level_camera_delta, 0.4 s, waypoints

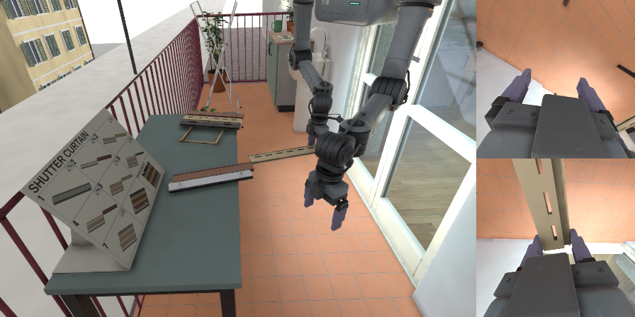R 316 622 1035, 0 100 4, -25 -4 97, 55. L 217 548 559, 0 100 0, -50 0 87, 94. Base. Camera 639, -2 54 84, 100 3 0

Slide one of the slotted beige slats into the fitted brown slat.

R490501497502500500490 L500500500 B500500500
